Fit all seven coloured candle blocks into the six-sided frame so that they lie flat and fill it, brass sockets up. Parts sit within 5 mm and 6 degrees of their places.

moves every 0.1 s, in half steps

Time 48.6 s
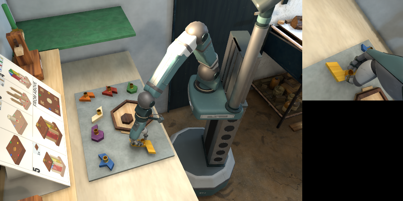C546 R491743421527595514424530442016t515531624i524561625m506563625e549637486

R537456531488548488500t501510497i499494498m500493497
R535472529490546488500t501511497m500493497
R535496529490544486500t501512497i499494498
R537516531490546486500
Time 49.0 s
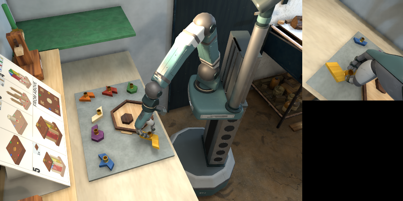C546 R499737426537593495412533467016t515531624i524561625m506562625e557633494

R539526533488548486500
R533532529490542490500
R521536519494526492500
R510530508498512496500
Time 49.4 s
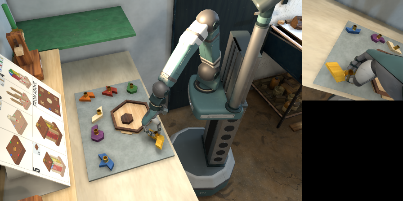C546 R506744431540589478408539490016t515531624i524561625m506562625e560631497

hold
hold
hold
R500500500
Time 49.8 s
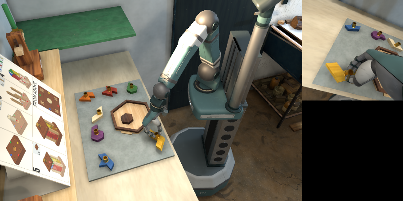C546 R506745431540589478408539492016t515531624i524561625m506562625e559631496

R500502500t501506498i499497499m500496498
R500504500t499500500i500499500m500499500
Rt500498500i500502500m500502500
Rt500496500i500504500m500505500
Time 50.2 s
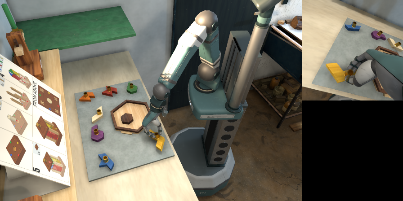C546 R506746431540589478408539492018t515529624i524562625m506563626e559632496

R502492500500498502500t500494500i500508500m500507500
R502478498500492504500t500496500
R504476498500476512500i500504500m500503500
R506484496499456524500
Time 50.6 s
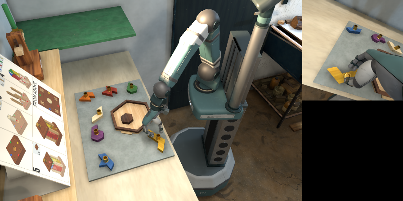C546 R506743431538590480408536485030t515524624i524569625m506569625e561631498

R508494492501436536500
R512500490503422548500
R514502490505422550500
R514502492507432546500
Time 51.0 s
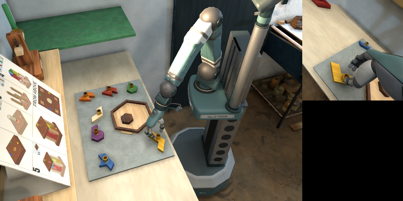C546 R507743430515599496420509440030t515524624i524569625m506570625e565630501

R510500494505454532500
R506500498502478516500
hold
hold
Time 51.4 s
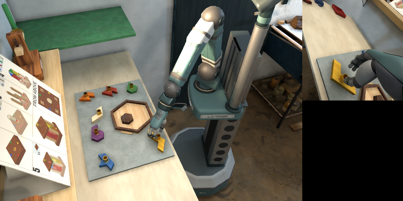C546 R508743430500600500434500425030t515524624i524569625m506570625e566629502

hold
R504504504510484506500
R508508510516470514500
R508520508514474512500
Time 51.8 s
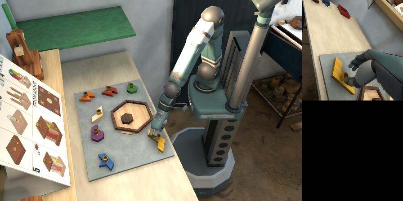C546 R508744431495600505442501418030t515524624i524569625m506570625e566629502

R504532504
R500538500
R498532500
R500518500
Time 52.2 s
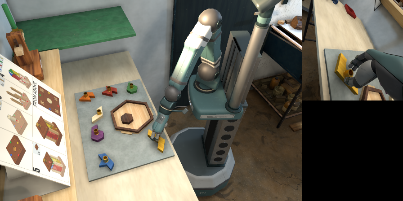C546 R509750431492599508446502416030t515524624i524569625m506570625e563631497

hold
hold
hold
Rt500505500i500495500m500495500
hold
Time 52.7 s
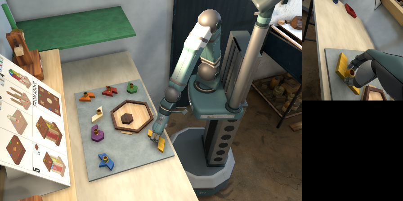C546 R509751431492599507446502416026t515526624i524567625m506567625e562631497

Rt500505500i500495500m500495500
Rt500504500i500495500m500495500
Rt500504500i500495500m500495500
Rt500499500i500495500m500495500
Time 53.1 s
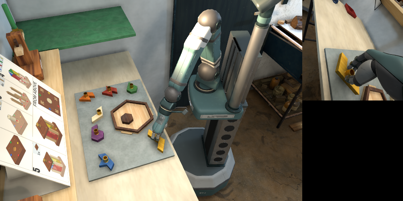C546 R509751431492599507446502416017t515529625i524562626m506562626e562631497

Rt500503499i499499499m500499499
Rt501509497i499498498m500498498
Rt501515495i499496498m500496497
Rt501513497
